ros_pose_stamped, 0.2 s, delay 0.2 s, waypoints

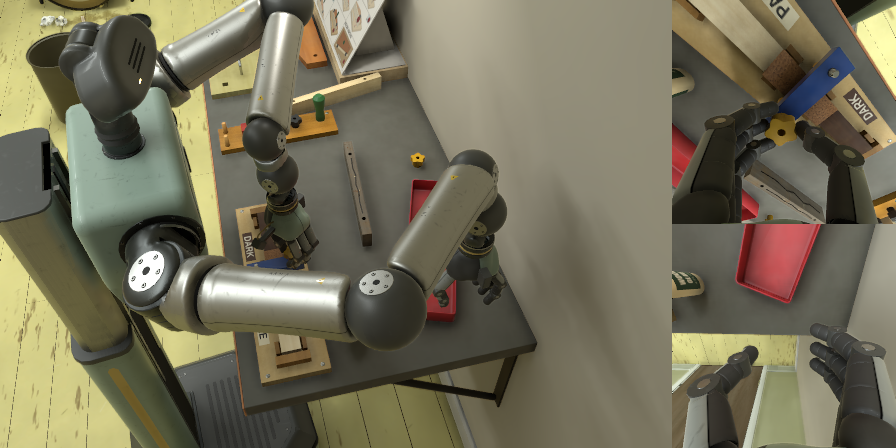R 561 -270 161, -1 1 -100, 100 -1 -1, 60, tips 0 -39 145, 23 38 147, 0 38 147, -23 38 147. L 292 -19 105, 1 0 -100, -55 83 -1, 29, tips 0 21 145, 23 -15 145, 0 -25 147, -23 -15 145. Base. Camera 176 -827 1132, 17 63 -76, 95 -31 -5
right_pose: {position: {x: 0.5614, y: -0.2704, z: 0.1605}, orientation: {x: -0.710, y: -0.704, z: -0.003, w: 0.007}}
right_gripper: {position: 0.0596}
right_thumb: {thumb_x: 0.0000, thumb_y: -0.0394, thumb_z: 0.1449}
right_index: {index_x: 0.0230, index_y: 0.0375, index_z: 0.1468}
right_middle: {middle_x: 0.0000, middle_y: 0.0379, middle_z: 0.1465}
right_ring: {ring_x: -0.0230, ring_y: 0.0380, ring_z: 0.1466}
left_pose: {position: {x: 0.2923, y: -0.0193, z: 0.1048}, orientation: {x: -0.290, y: 0.957, z: -0.002, w: 0.002}}
left_gripper: {position: 0.0289}
left_thumb: {thumb_x: 0.0000, thumb_y: 0.0214, thumb_z: 0.1451}
left_index: {index_x: 0.0230, index_y: -0.0153, index_z: 0.1452}
left_middle: {middle_x: 0.0000, middle_y: -0.0252, middle_z: 0.1469}
left_ring: {ring_x: -0.0230, ring_y: -0.0150, ring_z: 0.1448}
base: {forward: 0.0000, left: 0.0000, turn_left: 0.000}

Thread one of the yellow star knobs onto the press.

right_pose: {position: {x: 0.5613, y: -0.2703, z: 0.1608}, orientation: {x: -0.710, y: -0.704, z: -0.006, w: 0.007}}
right_gripper: {position: 0.0605}
right_thumb: {thumb_x: 0.0000, thumb_y: -0.0403, thumb_z: 0.1449}
right_middle: {middle_x: 0.0000, middle_y: 0.0384, middle_z: 0.1465}
right_ring: {ring_x: -0.0230, ring_y: 0.0384, ring_z: 0.1466}
left_pose: {position: {x: 0.2948, y: -0.0185, z: 0.1042}, orientation: {x: 0.137, y: 0.991, z: 0.001, w: 0.000}}
left_gripper: {position: 0.0144}
left_thumb: {thumb_x: 0.0000, thumb_y: 0.0121, thumb_z: 0.1422}
left_index: {index_x: 0.0230, index_y: -0.0153, index_z: 0.1459}
left_middle: {middle_x: 0.0000, middle_y: -0.0122, middle_z: 0.1439}
left_ring: {ring_x: -0.0230, ring_y: -0.0150, ring_z: 0.1446}
base: {forward: -0.0001, left: 0.0000, turn_left: 0.000}
